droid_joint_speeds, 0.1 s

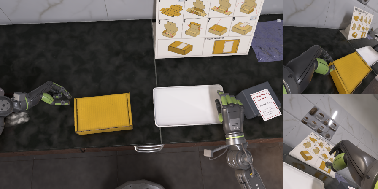R joints -14 44 4 121 -34 -17 77, 506 -337 995, 88 4 -48, 48 1 88, 16, tips 15 25 124, 15 69 125, 6 44 74, -10 40 66, -22 39 60. L joints 69 53 -75 70 129 -52 4, 572 222 954, -26 -75 -61, -97 22 13, 1, tips 15 -34 124, 16 -57 125, 6 -44 74, -10 -41 66, -22 -40 59. Torso joints 419. Base. Camera 253 -22 1842, 33 -4 -94, -11 -99 1

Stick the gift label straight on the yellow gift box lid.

[-0.48, -0.37, 0.98, -0.35, -0.01, 1.23, 0.15, 0.83, 0.000, 0.000, 0.000, 0.000, 0.000, 0.000, 0.000, 0.000, 0.000, 0.000, 0.000, 0.000, 0.000, 0.000, 0.000, 0.03, -0.06, 0.12, -0.07, -0.08, -0.17, -0.58, 0.97, 0.000, 0.000, 0.000, 0.000, 0.000, 0.000, 0.000, 0.000, 0.000, 0.000, 0.000, 0.000, 0.000, 0.000, 0.000, 0.001, 0.000, 0.000, 0.00]
